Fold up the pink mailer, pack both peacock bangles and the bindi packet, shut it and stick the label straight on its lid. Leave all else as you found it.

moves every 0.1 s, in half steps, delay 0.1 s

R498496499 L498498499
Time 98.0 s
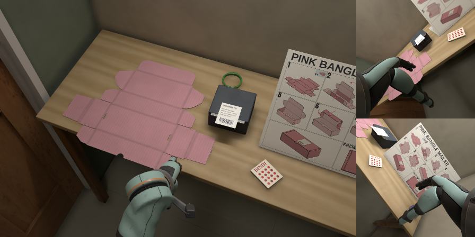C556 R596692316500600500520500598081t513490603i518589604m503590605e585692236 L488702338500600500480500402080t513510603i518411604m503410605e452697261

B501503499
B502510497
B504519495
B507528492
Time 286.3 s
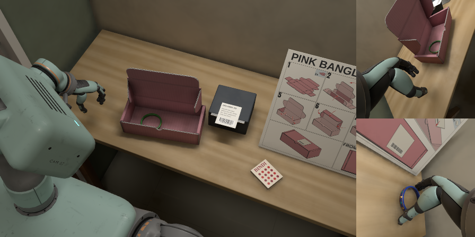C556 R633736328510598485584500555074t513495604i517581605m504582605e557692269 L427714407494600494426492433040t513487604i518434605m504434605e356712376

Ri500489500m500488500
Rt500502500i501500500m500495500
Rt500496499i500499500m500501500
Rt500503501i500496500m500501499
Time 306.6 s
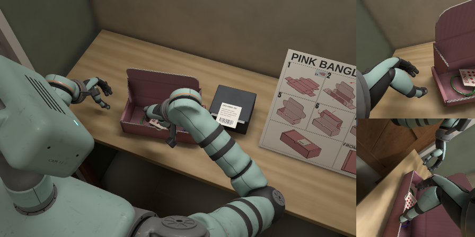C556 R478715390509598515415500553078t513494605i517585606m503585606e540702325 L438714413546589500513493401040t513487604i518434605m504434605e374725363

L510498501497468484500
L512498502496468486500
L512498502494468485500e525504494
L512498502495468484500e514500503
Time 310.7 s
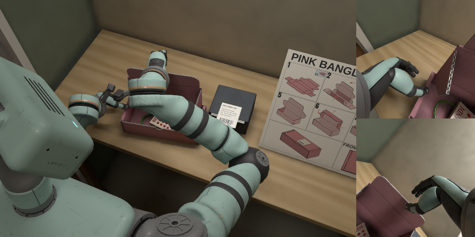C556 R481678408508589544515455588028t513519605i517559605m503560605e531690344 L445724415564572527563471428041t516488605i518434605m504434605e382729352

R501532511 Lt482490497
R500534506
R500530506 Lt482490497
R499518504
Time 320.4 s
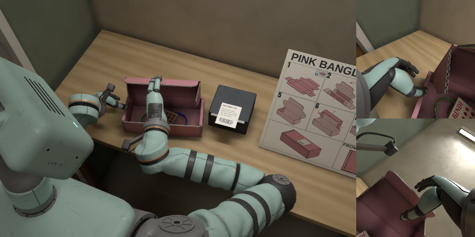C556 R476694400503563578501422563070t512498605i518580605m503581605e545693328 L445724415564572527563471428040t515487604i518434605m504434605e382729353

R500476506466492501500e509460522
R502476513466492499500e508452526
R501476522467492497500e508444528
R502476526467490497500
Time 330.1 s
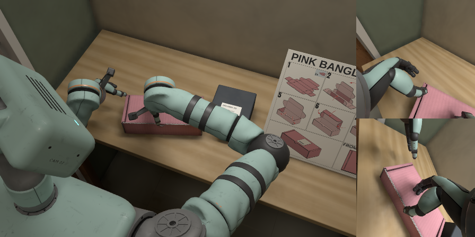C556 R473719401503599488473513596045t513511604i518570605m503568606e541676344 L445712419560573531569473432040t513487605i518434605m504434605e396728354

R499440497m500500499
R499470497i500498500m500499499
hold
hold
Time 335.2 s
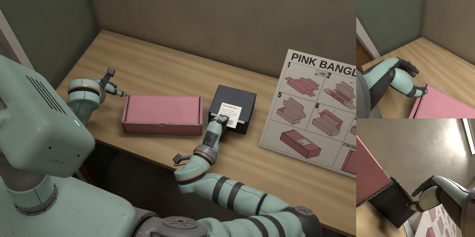C556 R524720394551556566520418554008t513525605i513553605m505537562e555694309 L445712419560573531569473432040t513487605i518434605m504434605e396728354

Re502492507
hold
hold
hold
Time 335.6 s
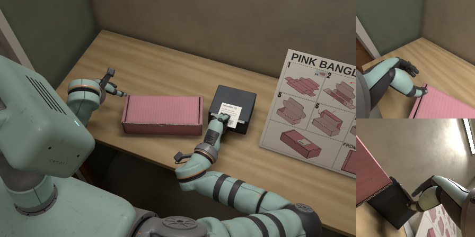C556 R524720394551556566520418554008t513525605i513553605m505537562e555693310 L445712418560573532569473432040t513487605i518434605m504434605e396728354

hold
Rt500506500i500495500
hold
Rt500506500i500494500
Rt500506500i501494500
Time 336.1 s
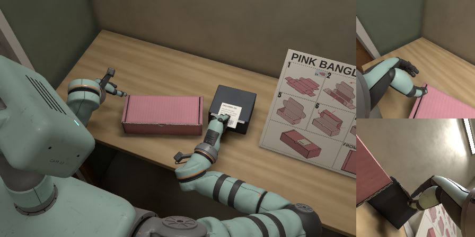C556 R524720394551556566520418554001t513529605i513549606m505537562e555693310 L445712419560573532569473432040t513487605i518434605m504434605e396728354

Rt500505500i501494500
Rt500506500i500499500
Rt501504498i501494498
Rt501508497i501490496m500500498
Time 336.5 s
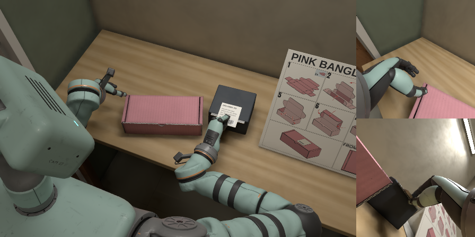C556 R524720393551556566520418554000t512534605i514547606m505537562e555693310 L445712418560573532569473432040t513487605i518434605m504434605e396728354

Rt501509496i502487495m500500497
Rt501510496i502489495
Ri502490495m500500497
hold
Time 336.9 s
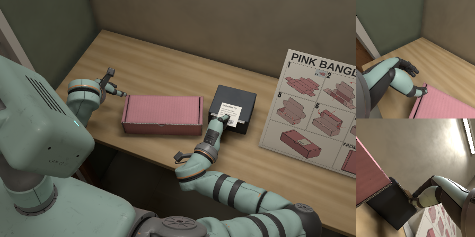C556 R524719394551555566519418554000t513535604i514544606m505537559e555693310 L445712418560573532569473432040t513487605i518434605m504434605e396728354

Rt501508497i502489495m500500497
hold
hold
R497488497m500500498 L503496497503514503500t500494500i500506500m500506500
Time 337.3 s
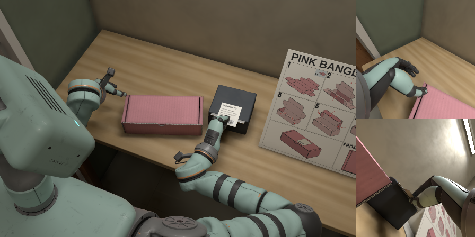C556 R524720394551555566520418554000t513536604i514546606m505537556e555693310 L445712419560573532569473432040t513487605i518434605m504434605e396728354

R495472496 L506494494506528508500t500488500i500511500m500511500
R492436493 L506494494506532508500t500488500i500512500m500512500e461496529
R482410490501498498500t500507497m500501498 L506494494506534508500t500488500i500512500m500512500e457492534
R454424504501492498500 L506494494506534508500t500496499i500503499m500502499e454488537
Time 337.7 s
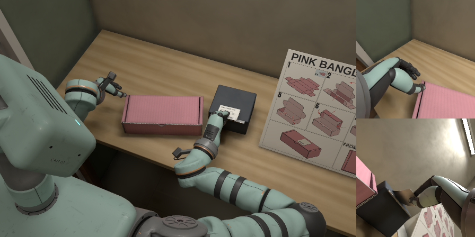C556 R523710393551556566519418554000t513536604i514544605m505537555e557691310 L447712417561576522555479419018t513476605i518445605m504445605e391727357

R426452519500486500500 L506494494506532508500t501487496i499509497m500505498e456486538
R410476529500482500500 L508494496506532508500t500497500i500502500m500503500
R403492531500480500500e461514561 L508494496506532508500t501493498i500505499m500503499
R404496529502478501500e458508562 L508494494506532506500t502486494i499510496m500505498
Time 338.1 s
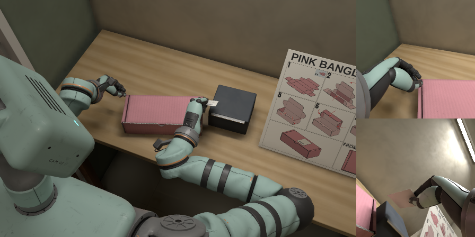C556 R503701399542556572512419557000t513535604i514544605m505538553e550692322 L449712416559580509531487406003t513467603i518452604m504451605e380724366

R404498527502478501500e456506557 L508494494506534506500t500501500i500499500m500500501
R413514526500480500500e456510549 L508494494506534508500t500495498i500503499m500502500
R429526523500484500500e460508537 L508494494506532508500t499507503i501497502m500498502
R460520512500490500500 L509494492506532508500t500502501i500499501m500499500
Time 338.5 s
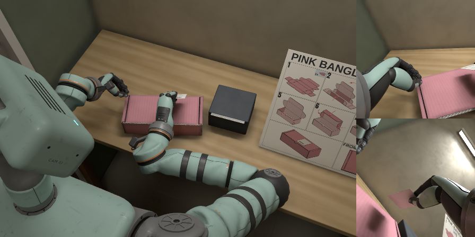C556 R486704404533555577504418557000t513535604i514544605m505538553e542694331 L451711415556583499510493401000t513464602i518455604m504453604e375721371

R487504502 L511492493506532508500t500506502i500497501
L511494493506532508500m500499500
L511494493506532508500
L511494493506532508500
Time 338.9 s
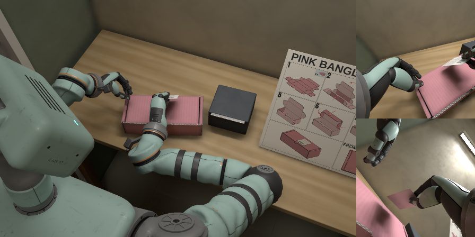C556 R482706405530555578503418557000t513535604i514544605m505538553e539694333 L454711413547587489483498402005t513470604i518451605m504451605e371716377

R501498498 L511494493506532508500
L511494493506532508500
L510494491504532508500
L509492492506532508500
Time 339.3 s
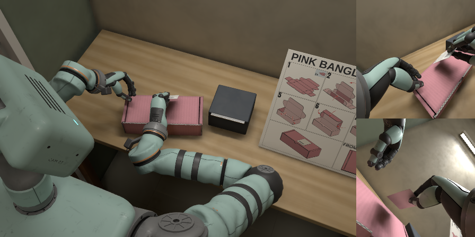C556 R482706405530555578503418557000t513535604i514544605m505538553e539694333 L456710412538591482459499409006t513470604i518451605m504451605e370712382

L511494493506530508500
L506496496503518505500
L501496496500506500500
hold
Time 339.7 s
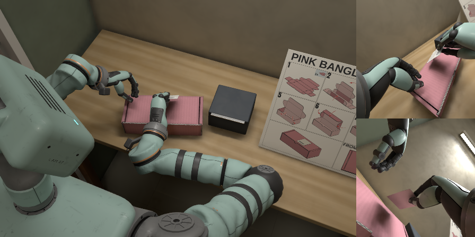C556 R483706405530555578503418557000t513535604i514544605m505538553e539694333 L457710411531593480446500416006t513470604i518451605m504451605e370710384

hold
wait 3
R501498496
hold
hold
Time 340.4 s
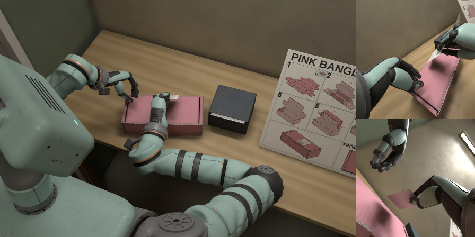C556 R483706405530555578503418557000t513535604i514544605m505538553e539694333 L457710411532593479446500416006t513470604i518451605m504451605e370710384

hold
R501514504503510505500
R499528510506518508500
R498524506504512506500
R500512500503504503500
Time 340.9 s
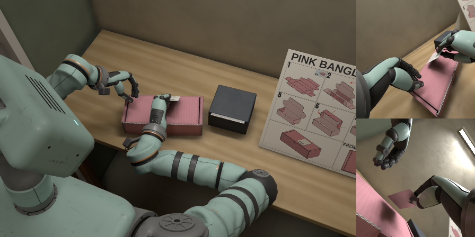C556 R483710407534555576510417555000t513535604i514544605m505538553e535701332 L457710411532593479446500416006t513470604i518451605m504451605e370710384

R501506498
R499508496500500500500
R499510491
R500510487e503500499 L506498500
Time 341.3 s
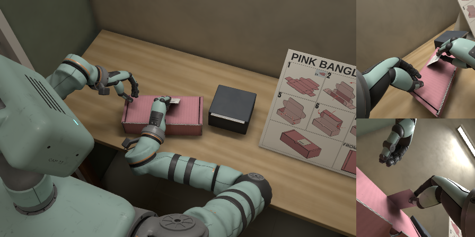C556 R483712407534555576512417554000t513535604i514544605m505538553e534702331 L457710411532593479446500416006t513470604i518451605m504451605e370710384

R500510487 L538502506492504499500
R500510487 L572506512482508498500
R501512490 L586508514480508497500e578490518
R501512492 L586510514480508496500e579492510
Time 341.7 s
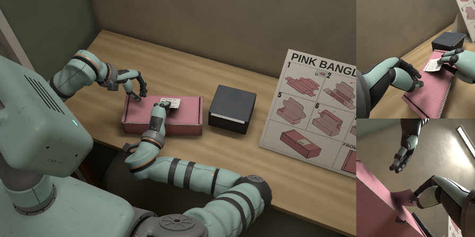C556 R483715404534555576512417554000t513535604i514544605m505538553e534702330 L465711412532591472443494418006t513470604i518451605m504451605e377709387

R499510491 L568526510484506497500
R498508493 L547540505491504497500
L525532502495500496500
L506518500
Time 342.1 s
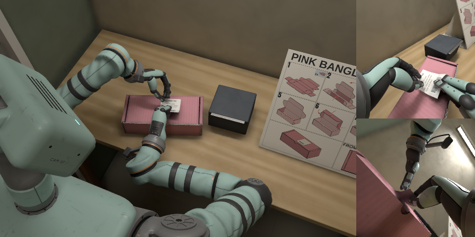C556 R483718403534555576512417554000t513535604i514544605m505538553e534704329 L480717415531586459439485422006t513470604i518451605m504451605e390708388

R499496497 L501510498
L499510497502500501500
Lm500498502
hold
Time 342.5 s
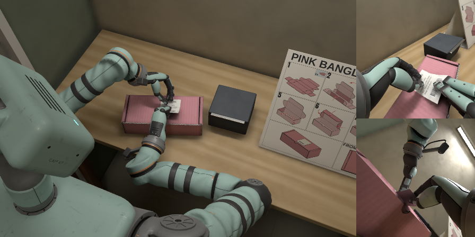C556 R483718403534555576512417554000t513535604i514544605m505538553e534704329 L482720415532585459439485422005t513470604i518451605m504454603e391709386

Lm499496503
Lm499495504
Rt500506498i501493497 Lm499494504
Rt500502499i500498499
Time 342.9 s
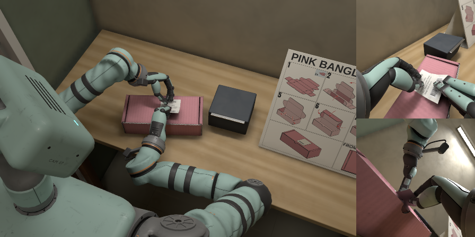C556 R483718403534555576512417554000t513535604i514544605m505538553e534704329 L482720415532585459439486422004t513470604i518451605m504454603e391709386

Rt500499500i500501500 Lm499493504
Rt500498500i500501500 Lm499492505
Rt500498500i500502500
Rt500497500i500503500 L498508499m499491505
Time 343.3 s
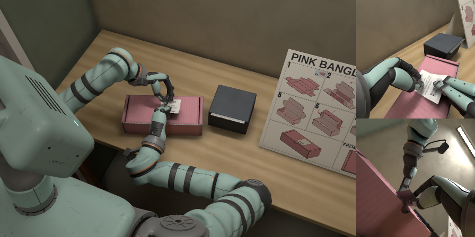C556 R483718403534555576512417554000t513533604i514545605m505538553e534704329 L482720415532585459439486422005t513470604i518451605m504454604e391709386

Rt500494500i499506500m500500501 Lm499490505
Rt500493500i499506500m500501503
Rt500493500m500500504 L497508497m499488506
Rt500494501m500499506
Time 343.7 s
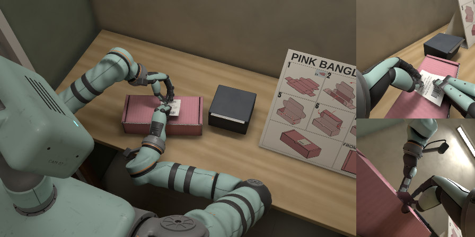C556 R483718403534555576512417554005t513527604i513550605m505538555e534704329 L482720415532585459439486422004t513470604i518451605m504455604e391709386

Rm500498504 Lm498487506
Rm500500502 Lm498486506
Ri500501500m500500502
Lm499485506
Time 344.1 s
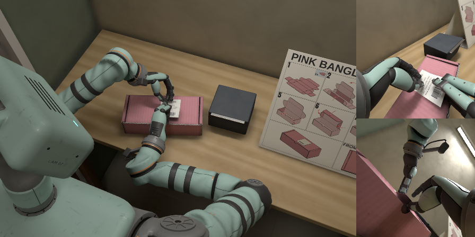C556 R483718403534555576512417554009t513523605i513553605m505537561e534704329 L482720415532585459439486422005t513470604i518451605m503454604e391709386

Rt500501500
Rm500500501 Lm499484506
Rm500500501
Rt500501500m500500501 Lm498483506
R501498498t500501500
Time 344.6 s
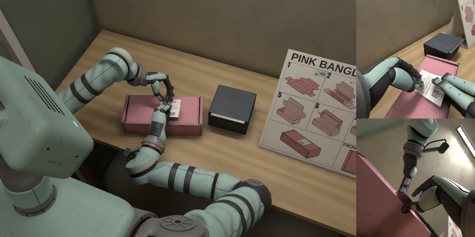C556 R483718403534555576512417554009t513524605i513553605m505537562e534704329 L481720415532585459439486422005t513470604i518451605m504454604e391709386

R499500489t500502500 Lm498482506
R498500480
R497498472
R497496465 Lm498480507
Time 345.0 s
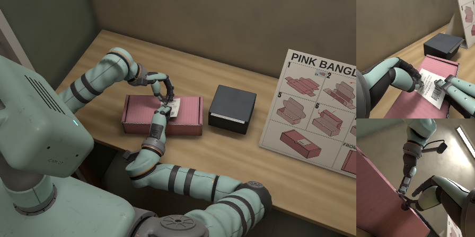C556 R483719400534554576512417554006t514526605i513553605m505537562e534705328 L482720415532585459439485422005t513470604i518451605m503454604e391709386

R499498472
R500498481
R499500485e503500497 Lm499481506
R498496487 Lm499480506
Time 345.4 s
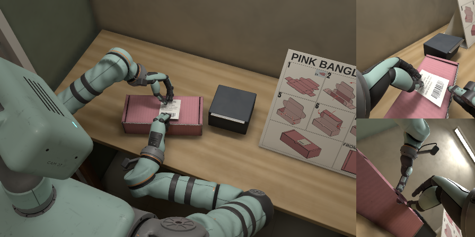C556 R482719394534555576512417554006t513526605i513553605m505537562e535707324 L481719415532585459439486422005t513470604i518451605m503453605e391709386

R501480498492494504500
R503470511487486508500
R502478520484482509500
R501490523482480511500 Lm499479506
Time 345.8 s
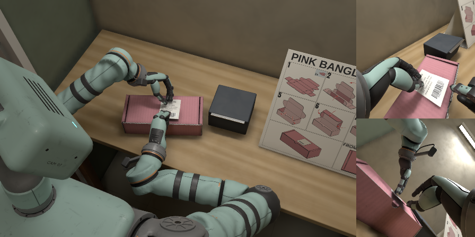C556 R482715395527561575511421560007t513526605i513553605m505537562e538703325 L481719415532585459439486422005t513470604i518451605m504453605e391709386

R501494523479478512500
R500498525482480511500e532442519 Lm498478507
R497508533482482509500
R496516537484484509500
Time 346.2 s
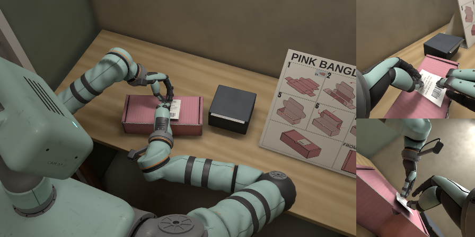C556 R481715400510573568506431572007t513526605i513553605m505537562e545692329 L481719415532585459439486422005t513470604i518451605m504453605e391709386

R498516525492490506500
R499512508
R500510500 Lm498477506
R500510500 Lm498477506
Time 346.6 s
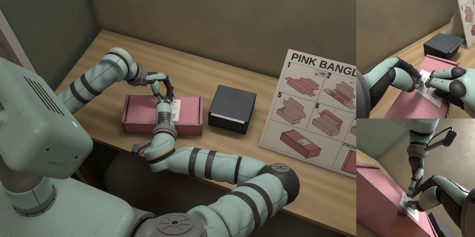C556 R480719404504576565504435576005t513527604i513553605m505537562e547687331 L481719415532585459439486422006t513470604i518451605m503452605e391709386

R502508501
Lm498477506
R503498503t500496501
R508492503t500495501
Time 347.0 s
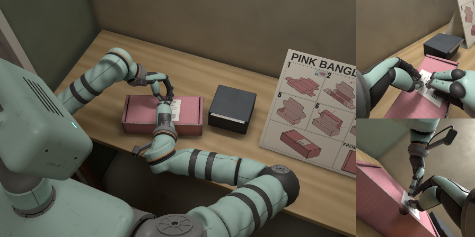C556 R481720404504576564504435576004t513529604i513553605m505537562e547688331 L481719414532585459439486422006t513470604i518451605m503452605e391709386

R528492497e521478488 Lm498477507
R547496491e534470475 Lm498476507
R534504492t500501500
R513510498
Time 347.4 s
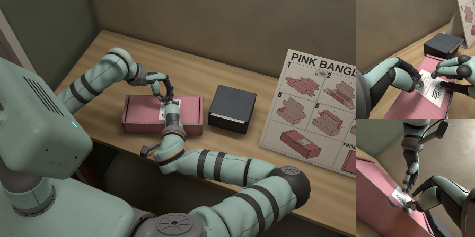C556 R487719403504576565504435576008t513525605i513553605m505537562e551684328 L481719414532585459439486422006t513470604i518451605m503452605e391709386

R504508501
L501510503
R501504503t499496500 L501496503
L496484501
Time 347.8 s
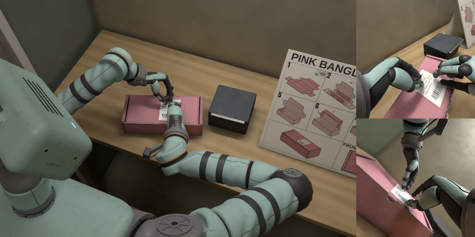C556 R488720403504576564504435576003t514529604i513553605m505537562e552684327 L481719415532585459439485422007t513470604i518451605m503450606e391709387

L466486493508498503500m499481504
Rt498494502 L433492486516494503500
R496498499500500500500t498493502 L417496483518492502500m500499500
Rt497492502 L417498483518494502500m500509499e431522473
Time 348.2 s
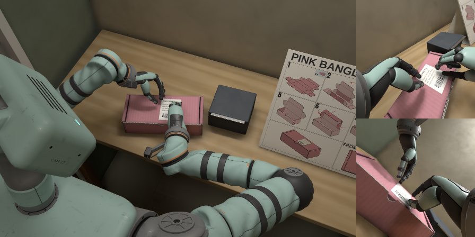C556 R488720403504576564504436576002t514530603i513553605m505537562e552684326 L472717413532589467442491419018t513470604i518451605m502428612e384710386

Rt498491502 L427506484516494503500m501518496
Rt499491502 L439516486513494504500m501518495
Rt499490502 L465520492508498503500m501513495
Rt499490502 L488520498504500501500
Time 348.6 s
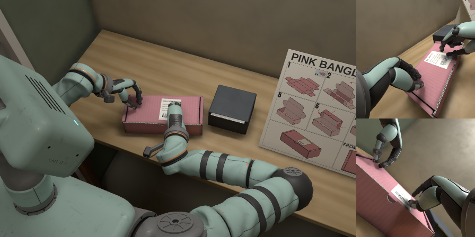C556 R488720403504576564504435576004t512529604i513553605m505537562e552684327 L457720411532592479446500416008t513470604i518451605m503449606e369715378

R501502498t499489502 L498514499m500503498
Lm500502500
Rt499489502 L497510497m499502501
hold
R499502502t499488502 Lm499501502
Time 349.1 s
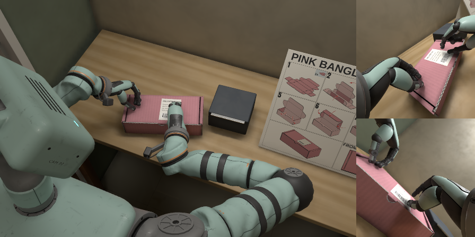C556 R488720403503576564504435576004t513528604i513553605m505537562e552684326 L457720411532593481446501416006t513470604i518451605m504452604e368715378

R501502517t498487502
R502502532
R501504540 L498510499m500501502
R502504543
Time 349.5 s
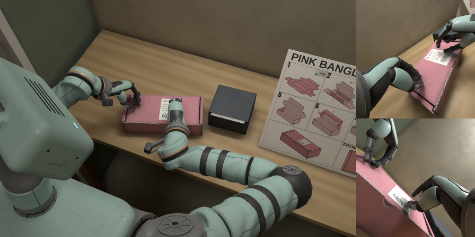C556 R489719408503576564504435576006t512526604i513553605m505537562e551683329 L457720411532593481446501416006t513470604i518451605m503452604e368715378

R502504543t499489502
R499504540 Lm499500502
R483504526t500489502
R468504508 Lm499499502
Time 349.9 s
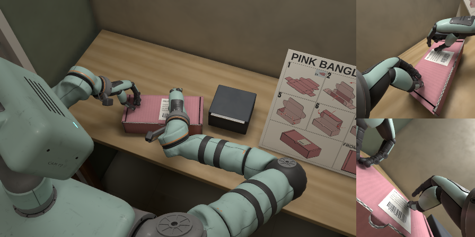C556 R488718415504577564504436576007t511526605i513553605m505537562e549682332 L457720411532593481446501416005t513470604i518451605m504453604e368715378

R472504489 Lm499498503
R485504470t505489502
R492502460t505489502 Lm500496503
R495502458 Lm500496503
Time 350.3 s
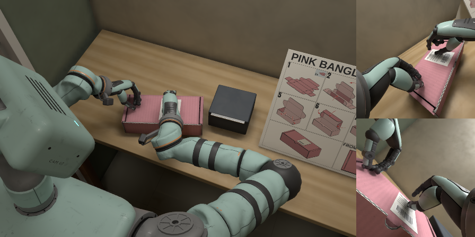C556 R484719410504576564504435576007t513525605i513553605m505537562e547686331 L457720411532593481446501416005t513470604i518451605m503453604e368715378

R494504460t502490501 Lm500496503
R491504463 Lm499496503
R478502478t500491501 Lm499495503
R467502497
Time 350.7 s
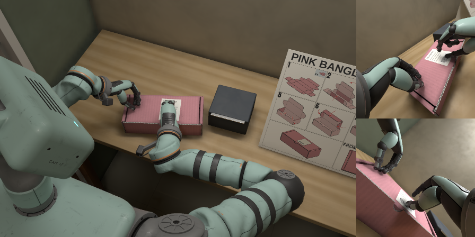C556 R483719403504576565504435576008t514524605i513553605m505537562e549688328 L457720411532593481446501416005t513470604i518451605m504453605e368715378

R475502517t500493501 Lm499495503
R489502532 Lm499495504
R499502542 Lm499495504
R501502542t500495500 Lm499495504
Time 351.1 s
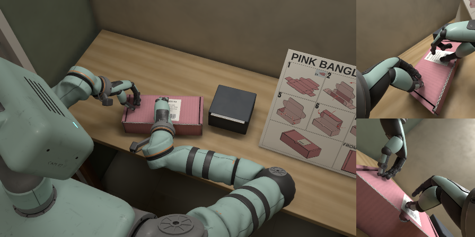C556 R479718408504576564504436576009t514523605i513553605m505537562e544690332 L457720411532593481446501416006t513470604i518451605m503452605e368715378

R501502542
R501502540t499496500
R502502526t499496501
Rt499497501 Lm499493503
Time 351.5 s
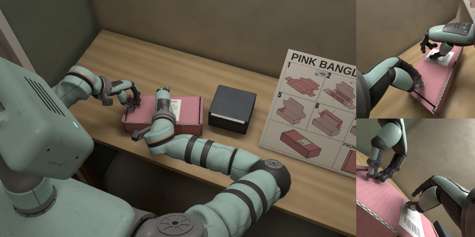C556 R480718416503577564504436577009t514524604i513553605m505537562e542688335 L457720411532593481446501416005t513470604i518451605m503453605e368715378

R499502502 Lm499493504
Rt498497501
R499500502 L498510499m499493504
R499490502t498497501 L498500499
R499474502t498498500e502484507 L498484499
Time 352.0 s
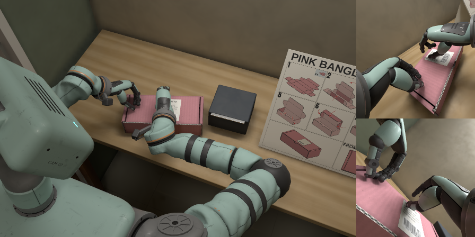C556 R480718416504577564504436577010t513523605i513553605m505537562e543688335 L457720411532593480446501416006t513470604i518451605m503452606e368715378

R498446499t500501499e507470511 L498452499
R497428497t501503499e509466511 L499430496498500499500m500499500
R499450496t501503499 L499450496m501504497
L501480498m501505497
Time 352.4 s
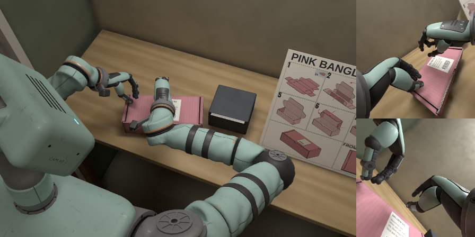C556 R479707416503577564504436576008t512524605i513553605m505537562e544683337 L457710411532593480446500416009t513470604i518451605m503446608e370711383

hold
R498498499t500501500 L501498498m500502499
R504496493t500496500i500504500 L498494493t500504500i500496500m500497499
R534488469t500490500i500510500 L482476471t500509500i500491500m500491499
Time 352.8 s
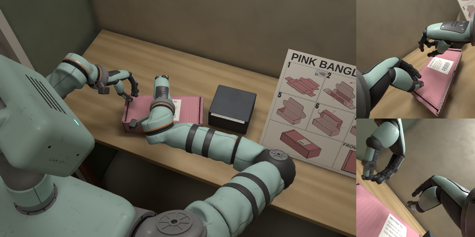C556 R480706416504577564504436576007t513526604i513553605m505537562e544682337 L457709411532593479446500416007t513470604i518451605m503451605e370710385

R563478443t500485500i500515500e560472442 L469454447t500514500i500486500m500487500
R576474431t500483500i500517500e569460426 L465446435t500517500i500483500m500485500
R579474429t500486500i500514500e564454416 L466450438t500518500i500482500m500484500
R579476429e558448408 L479470463t500514500i500487500m500486500
